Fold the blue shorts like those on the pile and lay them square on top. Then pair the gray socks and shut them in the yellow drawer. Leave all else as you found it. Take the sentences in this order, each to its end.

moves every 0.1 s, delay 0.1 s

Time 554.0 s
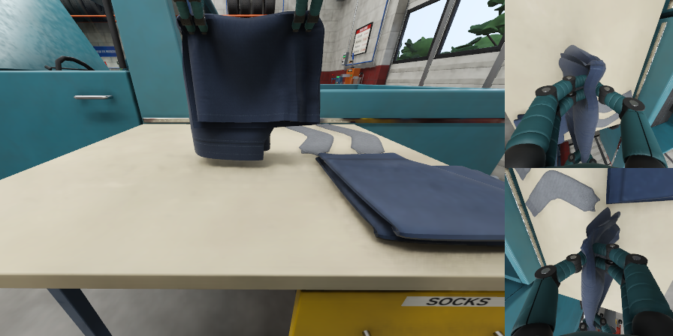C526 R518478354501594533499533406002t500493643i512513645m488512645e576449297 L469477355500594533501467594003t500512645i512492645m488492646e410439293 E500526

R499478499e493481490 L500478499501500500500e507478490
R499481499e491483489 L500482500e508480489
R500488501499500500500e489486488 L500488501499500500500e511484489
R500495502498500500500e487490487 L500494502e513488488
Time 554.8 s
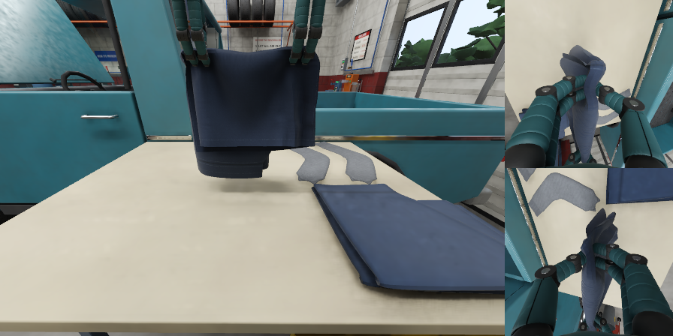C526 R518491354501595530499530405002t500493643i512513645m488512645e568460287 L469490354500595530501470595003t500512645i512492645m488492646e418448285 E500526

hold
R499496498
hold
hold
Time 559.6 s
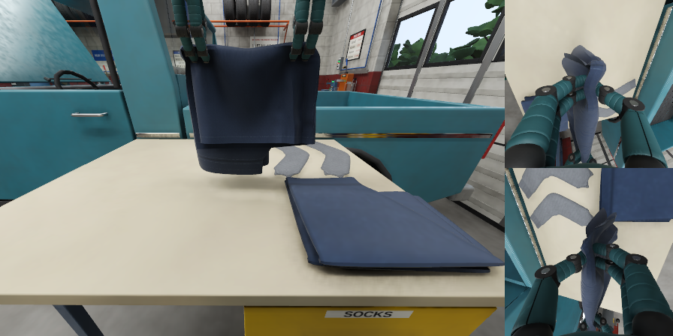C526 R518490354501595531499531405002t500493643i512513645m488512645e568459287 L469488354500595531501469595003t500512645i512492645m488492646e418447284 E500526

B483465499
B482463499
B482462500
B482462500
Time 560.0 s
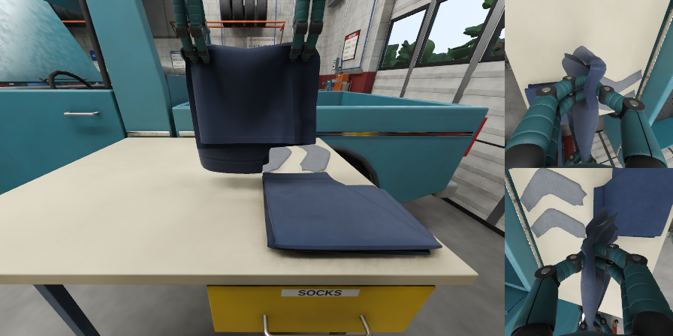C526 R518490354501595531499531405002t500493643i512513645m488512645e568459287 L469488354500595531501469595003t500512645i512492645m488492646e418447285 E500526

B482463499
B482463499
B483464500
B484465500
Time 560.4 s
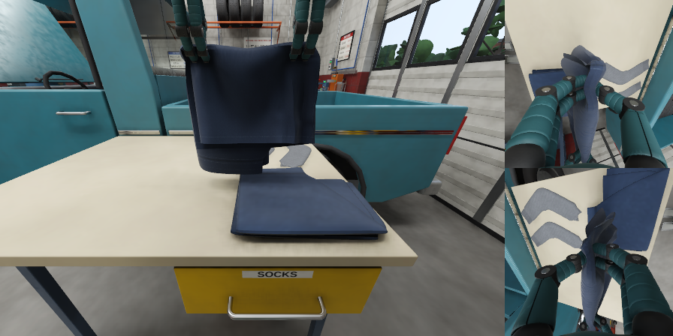C526 R518489354501595531499531405002t500493643i512513645m488512645e568459288 L469488354500595531501469595003t500512645i512492645m488492646e417447285 E500526

B484467500
B485469500
B487472500
B488474499
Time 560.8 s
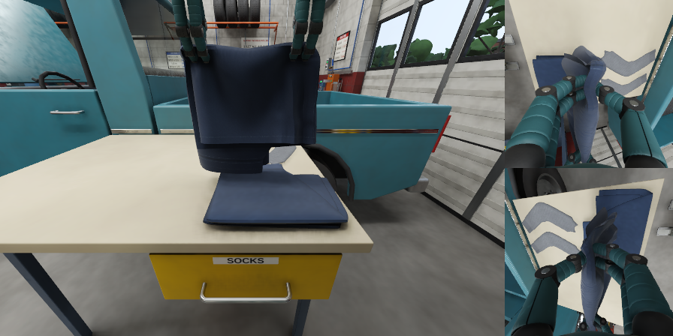C526 R518489354501595531499531405002t500493643i512513645m488512645e568459288 L469488354500595531501469595003t500512645i512492645m488492646e417447285 E500526

B489477499
B491481500
B493485500
B495489500
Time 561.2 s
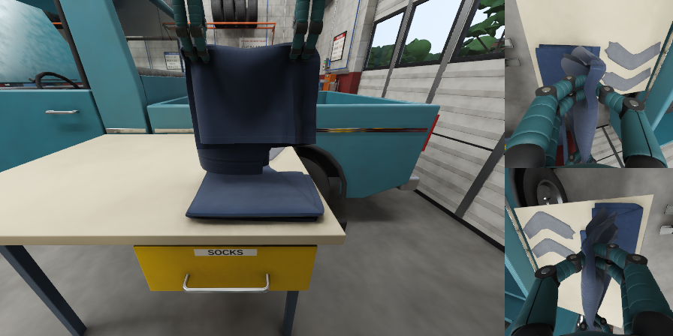C526 R518489354501595531499531405002t500493643i512513645m488512645e567459288 L469488354500595531501469595003t500512645i512492645m488492646e416447285 E500526

B496493500
B498496500
hold
hold
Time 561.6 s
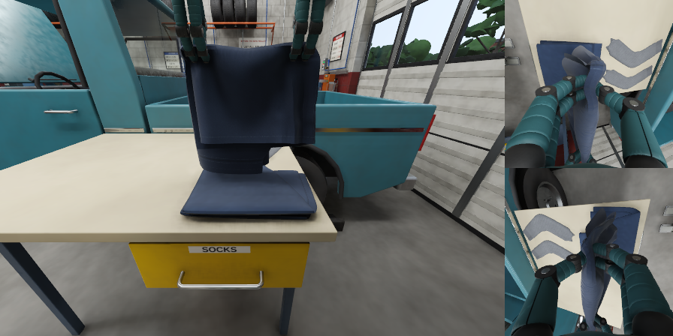C526 R518489354501595531499531405002t500493643i512513645m488512645e568459288 L469488354500595531501469595003t500512645i512492645m488492646e417447285 E500526

hold
hold
hold
hold
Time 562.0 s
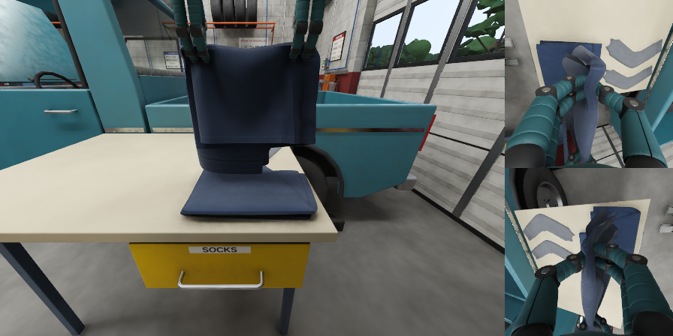C526 R518489354501595531499531405002t500493643i512513645m488512645e568459288 L469488354500595531501469595003t500512645i512492645m488492646e417447285 E500526

R500500500 L500500500
hold
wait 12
R499500507502500500500 L499500507503500500500
R498500514505500500500 L498500514505500500500
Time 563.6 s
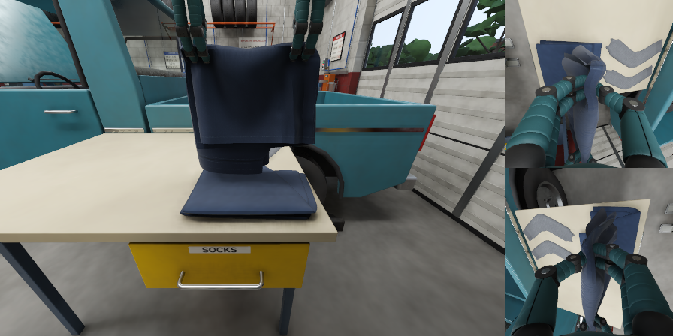C526 R518490354501595531499531405002t500493643i512513645m488512645e568459288 L469488355500595531501469595003t500512645i512492645m488492646e418447285 E500526

R497500517506499500500 L497500516506500500500
R497500517506499500500 L497500516506500500500
R497500517506500500500 L497500517506499500500
R498500517506500500500 L499500517506500500500
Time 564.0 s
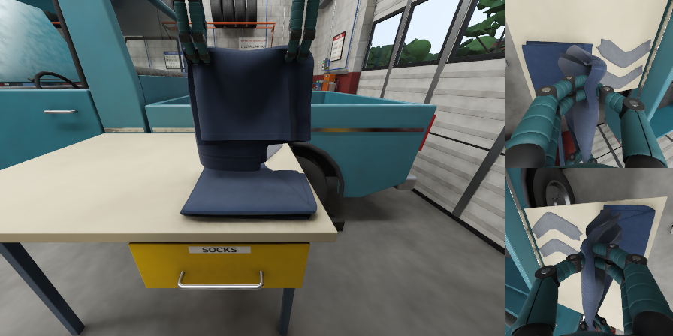C526 R517490362501592539500539408002t500493643i512513645m488512645e565459288 L468489362500592539500461592003t500512645i512492645m488493646e419449285 E500526

R498500517506499500500 L498500516506500500500
R499500518507499501500 L498501517506500500500
R499500518507500501500 L499501518507500500500
R499502519507500500500 L499501519507500500500
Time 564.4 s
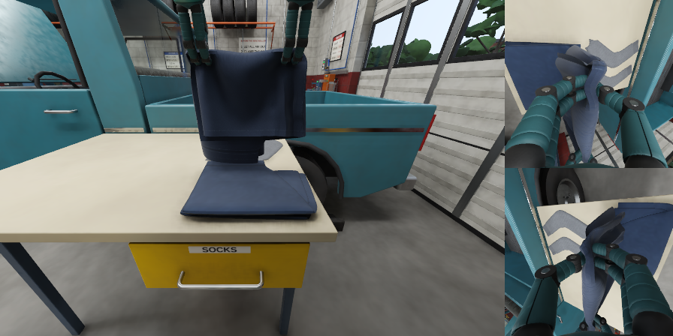C526 R516490370500588547500547412002t500493643i512512645m488512645e563460289 L467489370500588547500453588003t500512645i512492645m488493646e421450286 E500526

R499502521507500500500 L499501520507500500500
R499502521507500500500 L500502521507500500500
R500502520508500500500 L501503520508500500500
R500502519508500500500 L500503519508500500500
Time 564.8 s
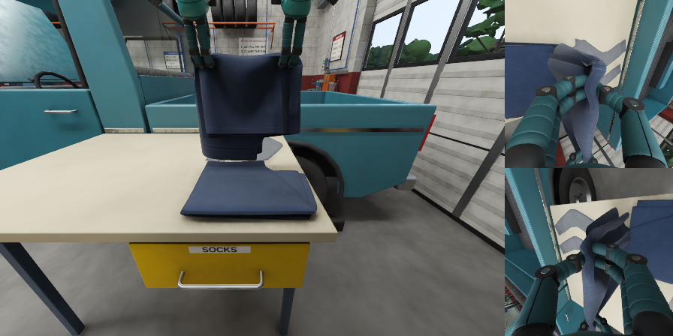C526 R516491379500583556500556417002t500493643i512512645m488512645e559461289 L467490379500583556500444583003t500512645i512492645m488493646e424453287 E500526

R501503515507500500500 L500503515507500500500
R500504511507500500500 L501503511507500500500
R500505507505500500500 L500505507505500500500
R500505505503500501500 L500506505503500500500
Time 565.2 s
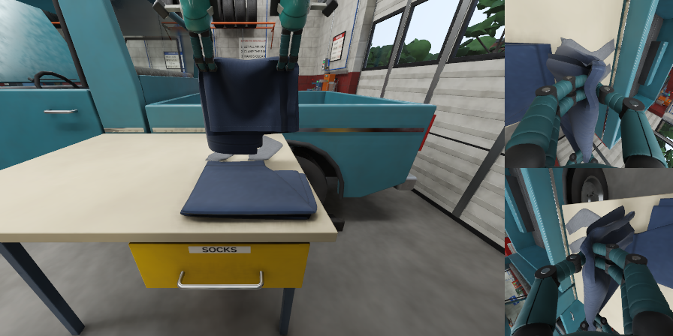C526 R516493386500577564500564423002t500493643i512512645m488512645e559464289 L467491386500577564500436577003t500512645i512492645m488493646e425455288 E500526

R500507504 L500507504502500500500
R500509503502500500500 L500508503502500500500
R500510502 L500509502502500500500
R500510500502500500500 L500510500502500500500
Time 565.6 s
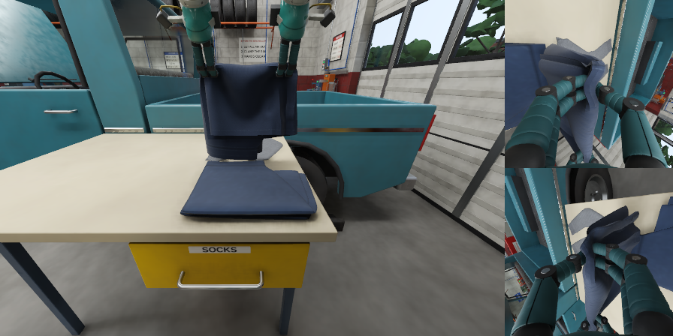C526 R516496387500575566500566425002t500493643i512512645m488512645e559466289 L467494387500575566500434575003t500512645i512492645m488493645e425457288 E500526

R500511497 L500512497
R500513494501500500500 L500513494502500500500
R500514490501500500500 L500514490
R500515487502500500500 L500515486502500499500
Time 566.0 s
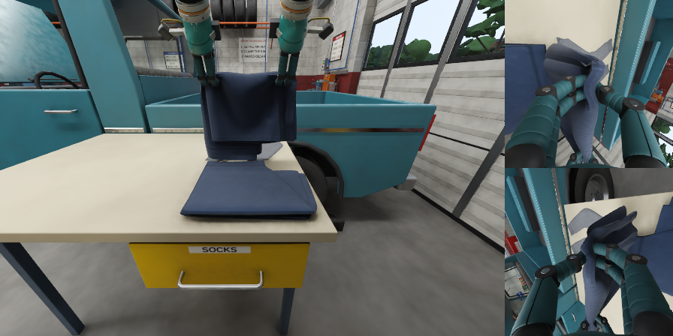C526 R516501386500574568500568426002t500493643i512512645m488512645e564470289 L467500386500573568501432573003t500512645i512492645m488493645e420459288 E500526

R500516485 L500515485
R501516485501500500500 L500515485501500500500
R500515487501500500500 L500515487
R500515488 L500515488501500500500
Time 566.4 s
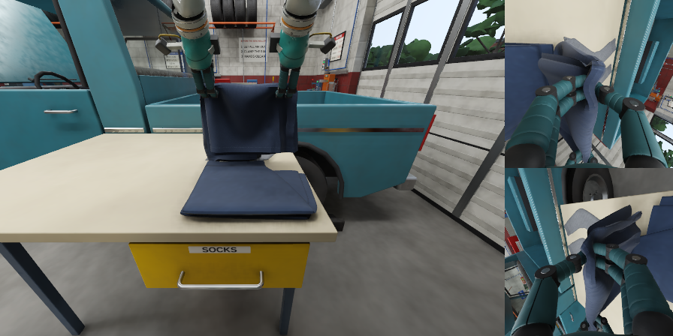C526 R516509379500572569500569428002t500493643i512512645m488512645e570475288 L467507380500572569500431572003t500512645i512492645m488493645e414462286 E500526

R500514488501500500500e510505497 L501514488
R501514488 L500514487
R500513488 L500513488
R499514488 L500514488501500500500
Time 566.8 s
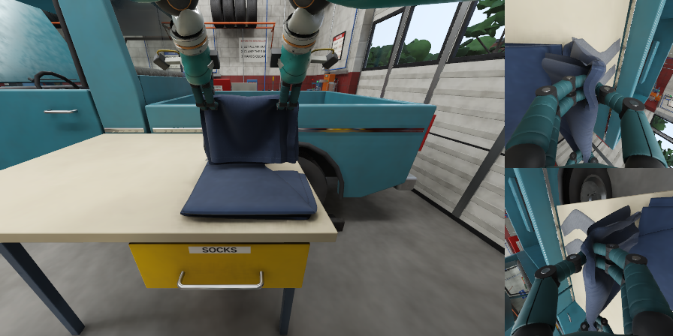C526 R516515374500571570500570429002t500493643i512512645m488512645e574478287 L467514374500571570500430571003t500512645i512492645m488493645e410464286 E500526

R500514488 L500514488
R501512489501500500500 L500513488
R501508493 L500507493
hold
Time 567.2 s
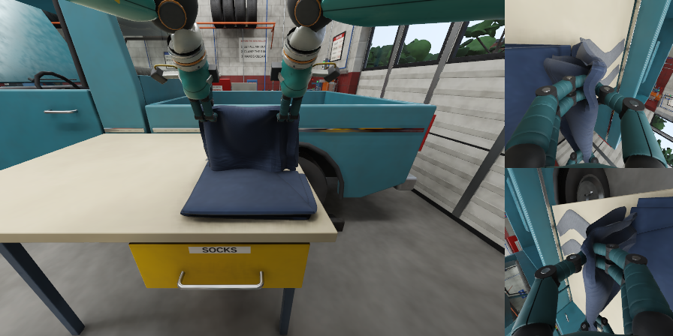C526 R516520370500571571500571429002t500493643i512512645m488512645e577481286 L467519370500571571500429571003t500512645i512492645m488493645e408466285 E500526

hold
L500500500
hold
hold
hold
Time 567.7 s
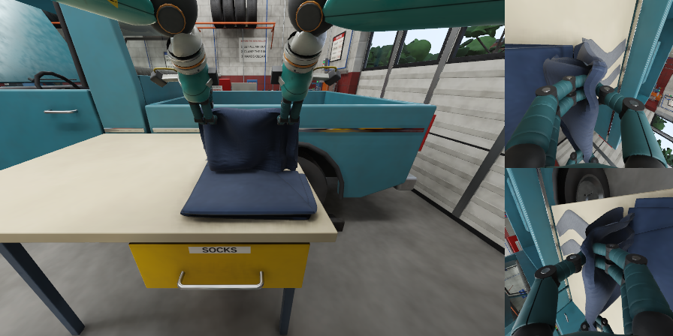C526 R516521369500571571500571429002t500493643i512512645m488512645e577481286 L467520369500571571500429571003t500512645i512492645m488493645e408466285 E500526

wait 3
R499504494 L500503495
R499508489 L500507490501500500500
R500510488501500501500 L499509487
R500509488 L500509487e494500498
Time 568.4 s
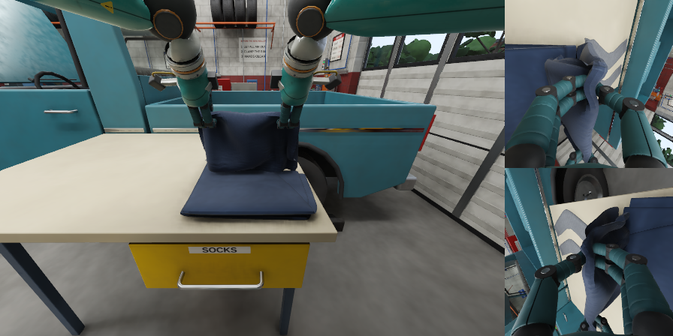C526 R516524366500570571500571430002t500493643i512512645m488512645e579483285 L467522366500570571500429570003t500512645i512492645m488493645e406467284 E500526

R500509487 L500510487
R500510487 L500510487501500500500
R500510487 L500510487
R499511486501500500500 L499511486
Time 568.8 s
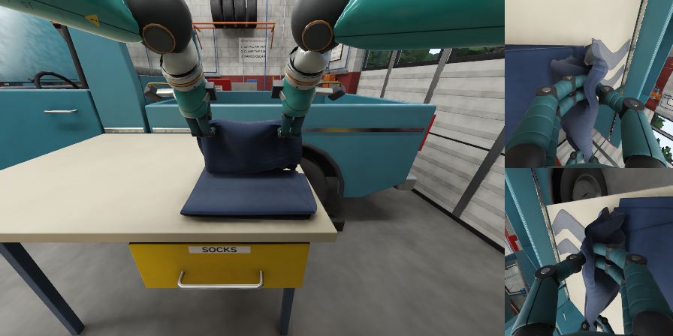C526 R516527361500570571500571430002t500493643i512512645m488512645e581485284 L467526361500570572500428570003t500512645i512492645m488493645e404468284 E500526

R500512486 L500512486501500500500
R500513486501500500500 L500512486
R500513485 L500513485501500500500
R500514484501500500500 L500513484
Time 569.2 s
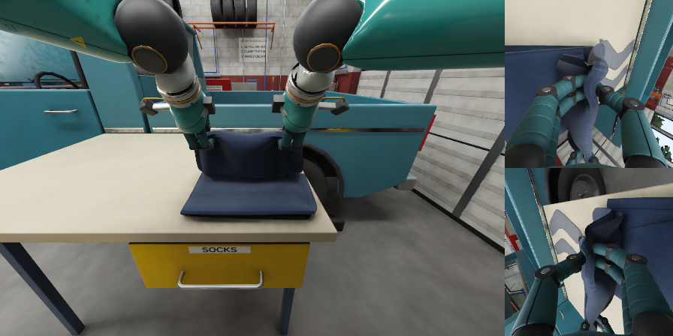C526 R515533354500569572500572431002t500493643i512512645m488512645e584489282 L467532354500569573500427569003t500512645i512492645m488493645e402472282 E500526

R500514484 L500514484501500500500
R500515485501500500500 L500514484502500500500
R500514485 L500514484e498507499
R500513485501500500500 L500513485501500500500
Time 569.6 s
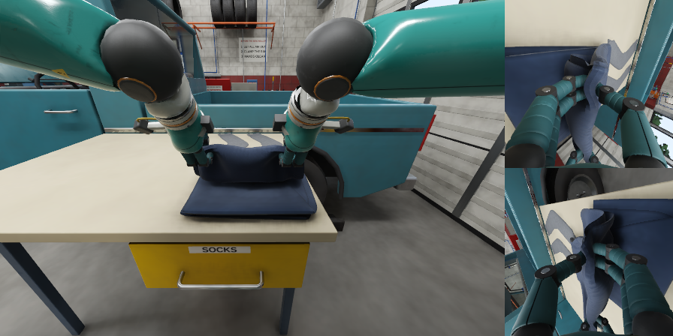C526 R515539348500568573500573432002t500493643i512512645m488512645e585493280 L467538348500567574500426567003t500512645i512492645m488493645e400475282 E500526

R500512486502500500500 L500512486501500500500
R500513487 L500513486501500500500
R500513487501500500500 L500513487501500500500
R500512487501500500500 L501512487501500500500
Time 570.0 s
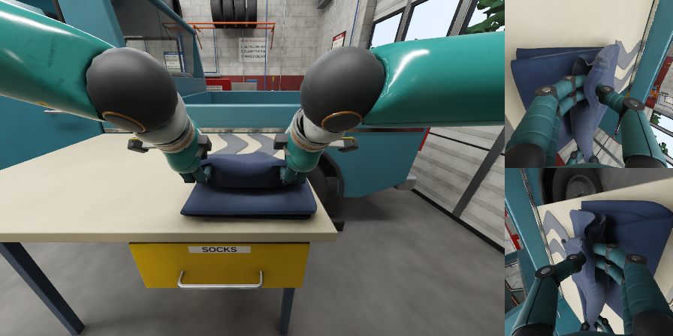C526 R516545341500566575500575434002t500493643i512512645m488512645e587498278 L467544341500566575500425566003t500512645i512492645m488493645e399480281 E500526

R500512487501500500500 L500512487501500500500
R500511488501500500500 L500511488502500500500
R500510489501500500500 L500510489
R500510490501500500500 L500509490e501505499
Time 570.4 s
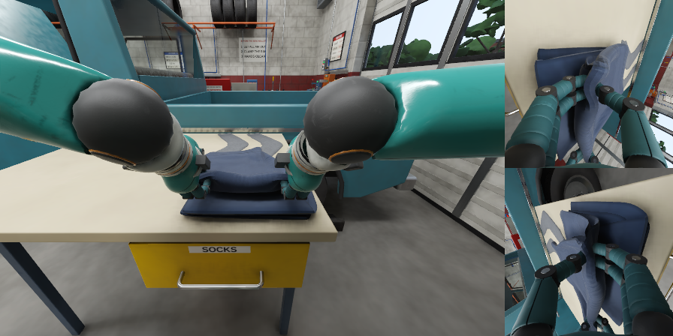C526 R516550336500565576500576435002t500493643i512512645m488512645e588502276 L467549336500565576500424565003t500512645i512492645m488493645e399484280 E500526

R500509491501500500500 L500508490501500500500e501505499
R500508492501500500500 L500508491e501506499
R500508492501500500500 L500508492501500500500
R500507493 L501507493
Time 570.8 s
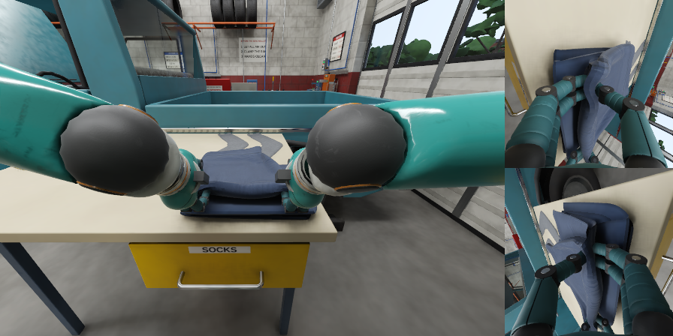C526 R516554332500564577500577436002t500493643i512512645m488512645e588505274 L467552332500564577500423564003t500512645i512492645m488493645e399487280 E500526

R500506494501500500500 L501507493e505497503
R500505495 L500505494501500500500e508487507
R500503497 L500502497e506489505
hold
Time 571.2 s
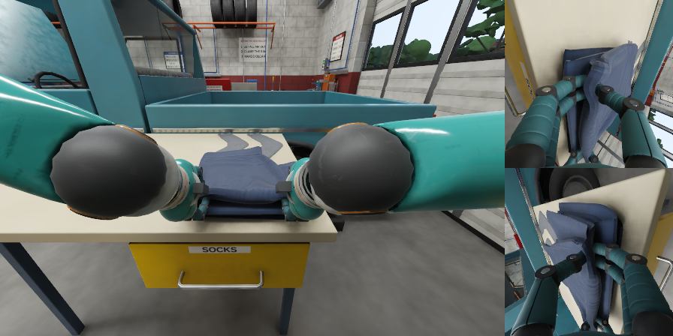C526 R515556330500563578500578437002t500493643i512512645m488512645e588506274 L467555330500563578500422563003t500512645i512492645m488493645e401485281 E500526

hold
hold
R500500499
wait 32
R500500498 L499500498
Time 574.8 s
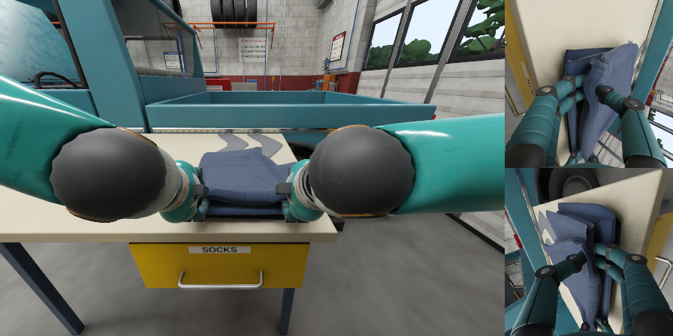C526 R515556330500563578500578437002t500493643i512512645m488512645e588506273 L467555330500563578500422563003t500512645i512492645m488493645e401484281 E500526

R501500496 L499500496e501497501
R501501495 L500500495e502496502
R501501496 L501500495e502496502
R500500496 L500500495e502497501
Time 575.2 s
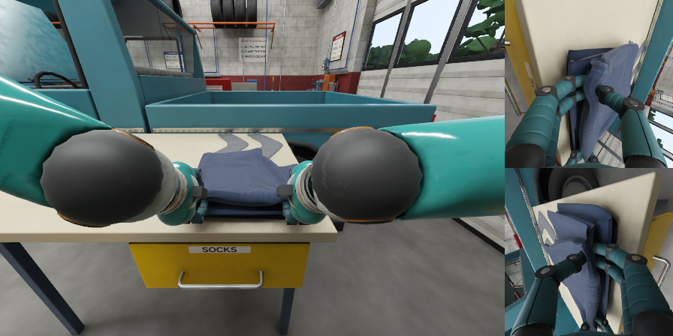C526 R516556328500563577500577437002t500493643i512512645m488512645e589507273 L467555328500563578500422563003t500512645i512492645m488493645e402483282 E500526

R500500496 L500500496e501497501
L500500497
R500501498
hold
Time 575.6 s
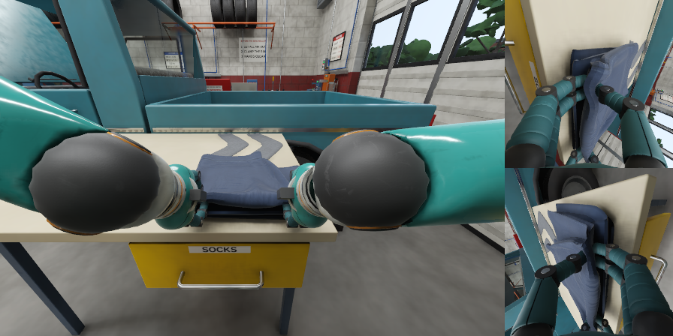C526 R516556327500563578500578437002t500493643i512512645m488512645e589507273 L467555327500563578500422563003t500512645i512492645m488493645e402482282 E500526

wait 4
R500499500500500499500
Rt500518489i500486494m500486494 Lt500476486i500515492m500515492
R500498500t500497498i500503499m500503499 L500499500499499499500t500498496i500495499m500495499
R500498500t500476502i500519502m500519502 L500498500t500519500i500477501m500476501
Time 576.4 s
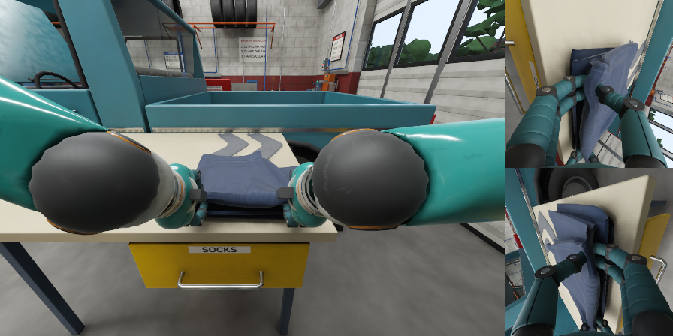C526 R516556327500563578500578437002t500493643i512512645m488512645e589507273 L467555327500563578500422563003t500512645i512492645m488493645e402482282 E500526

R500498500t500471502i500523501m500523501 L500498500500500500500t500525500i500473501m500473501
R500498500t500471502i500522501m500522501 L500498500t500526501i500475501m500475501
R500498500t500487500i500511500m500511500 Lt500512500
R500498500t500497500 L500498500t500503500i500495500m500495500
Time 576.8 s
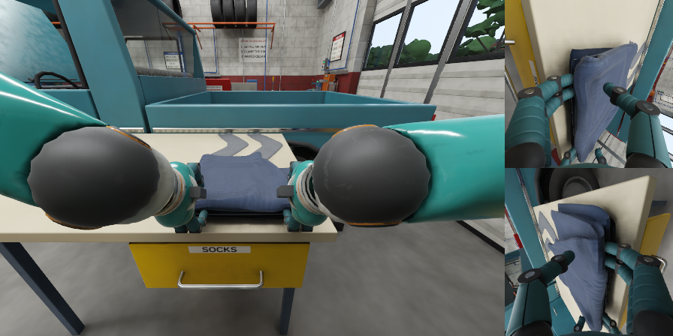C526 R516555327500563577500577437054t500463645i512534646m488534646e589506273 L467554327500563577500423563054t500536645i512466646m488466647e402482282 E500526

R500498500i500500501m500500501 L500497499499500500500i500501500
R500498499499500500500i500499500m500499500 L500497499i500502500m500502500
R500497499i500499500m500499500 L500498499
R500497499 L500497499
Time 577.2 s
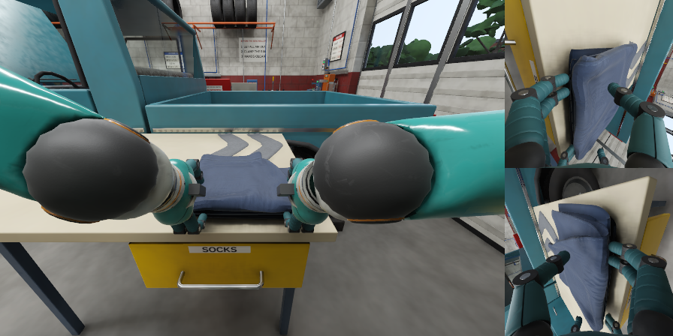C526 R516554327500564577500577436056t500463645i512536647m488536647e589506274 L467553327500564577500423564057t500537645i512464646m488463647e402481282 E500526

R500497499 L500497499
R500497498 L500497499
R500496498 L500496498499500500500
R500496498499500500500 L500496498
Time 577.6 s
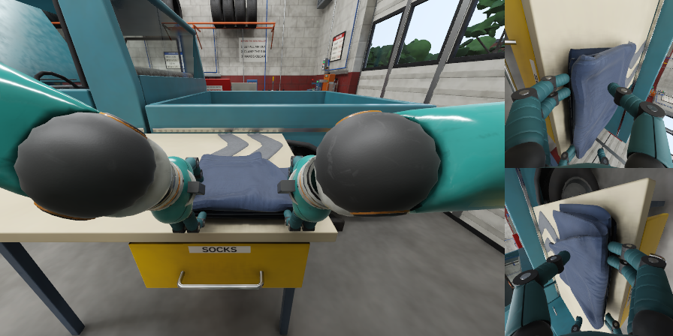C526 R516553326500564577500577436055t500463645i512536647m488536647e589505274 L467552326500564577500423564056t500537645i512464646m488464647e401480282 E500526

R500495497497500500500 L499495497497500500500
R501494495495500500500 L499494495495500500500
R502492494494500500500 L499492493494500500500
R503491493494500500500 L498491493494500500500
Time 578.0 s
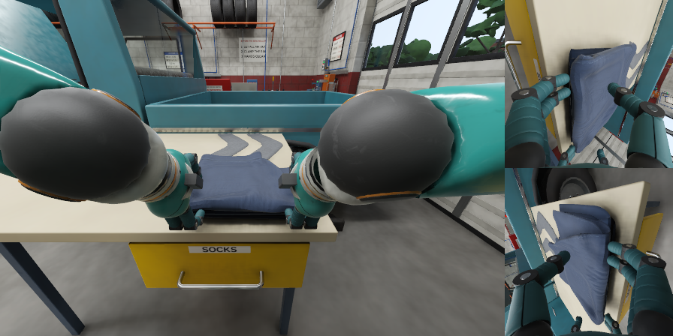C526 R516551325500567574500574433055t500463645i512536647m488536647e589504274 L467550325500567574500426567056t500537645i512464646m488464647e400477282 E500526

R503490494494500500500 L498490494494500500500
R502489495493500500500 L497489495493500500500e496483498
R502486497493500500500 L496486498493500500500e495480497
R503484498493500500500 L495484500493500500500e494480496
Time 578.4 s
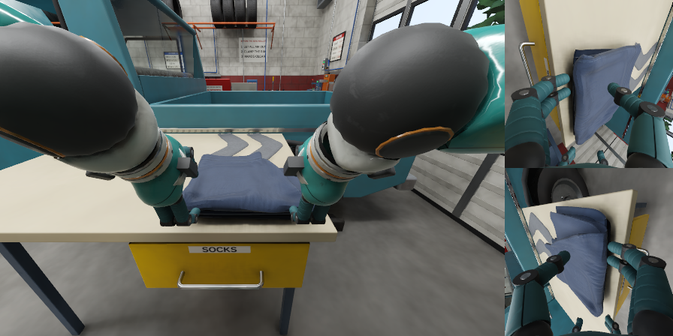C526 R517546322500575566500566425055t500463645i512536647m488536647e591498275 L465545322500575566500434575056t500537645i512464646m488464647e398469280 E500526

R505482500492500500500 L494483500492500500500
R506481501492500500500 L494481501492500500500
R507480501493500500500 L494480502492500500500
R507481502493500499500 L494481502493500500500
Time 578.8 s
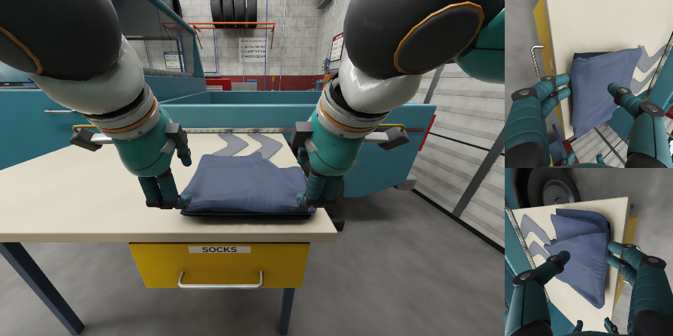C526 R519538321500582557500557418055t500463645i512536647m488536647e593491277 L463537321500582557500443582056t500537645i512464646m488464647e394461278 E500526

R506482503494500499500 L495481503494500500500
R506483505495501500500 L495482505495500500500
R506483507496500500500 L495484507496500500500
R506484509496500500500 L494484509496500500500e498486496
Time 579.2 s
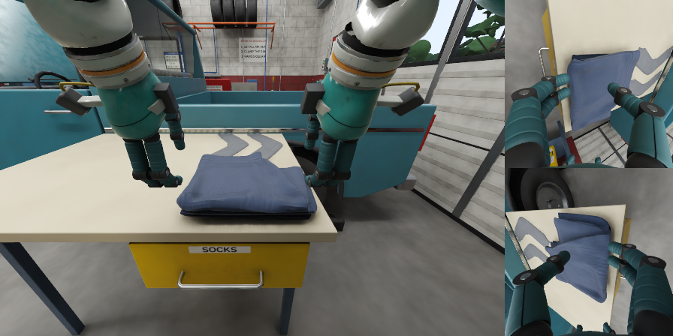C526 R522530323500586550500550414055t500463645i512536647m488536647e594485277 L461529323500587550500450587056t500537645i512464646m488464647e392455276 E500526

R505484511496500500500 L494484511496500500500
R506485513496500500500 L494484513496500500500
R505484515496500500500 L494484515497500500500
R505486515496500500500 L494487515497500500500
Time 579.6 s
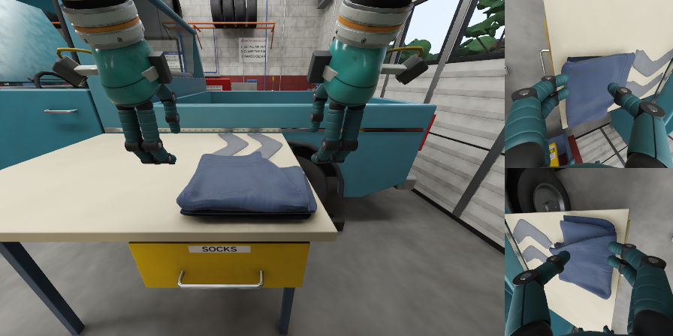C526 R525523328500589545500545411055t500463645i512536647m488536647e594480279 L458522328501590544500456590056t500537645i512464646m488464647e392450274 E500526

R503492509 L497492510
hold
hold
hold
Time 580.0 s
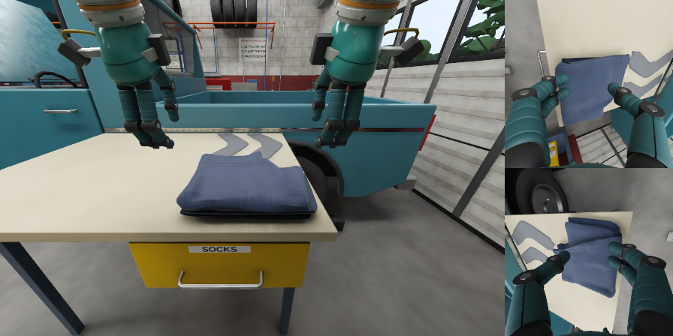C526 R526520331500591542500542409055t500463645i512536647m488536647e594479279 L457519331501591542500458591056t500537645i512464646m488464647e392450274 E500526

hold
B501498502
B502495505
B503492507
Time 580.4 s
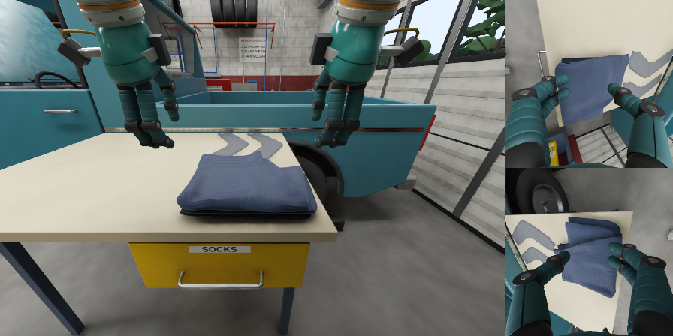C526 R526520331500591542500542409055t500463645i512536647m488536647e594479279 L457519331501591542500458591056t500537645i512464646m488464647e392450274 E500526

B504490509
L500500500 B505487511
B506485513
B507483516
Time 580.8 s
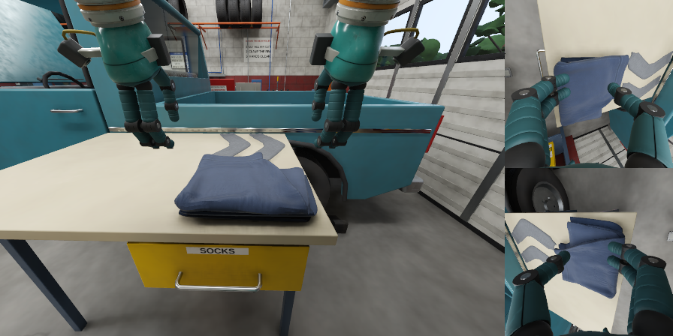C526 R526520331500591542500542409055t500463645i512536647m488536647e594479279 L457519331501591542500458591056t500537645i512464646m488464647e392450274 E500526

B509481518
B510478520
B510476521
B510474523
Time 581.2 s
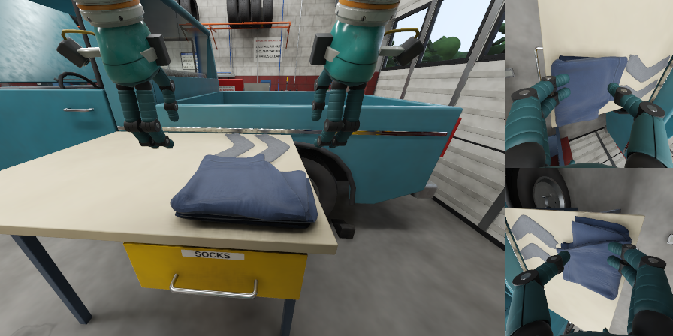C526 R526520331501591542500542409055t500463645i512536647m488536647e594479279 L457519331501591542500458591056t500537645i512464646m488464647e392450274 E500526

B511472525
B513471527
B514469528
B514468529
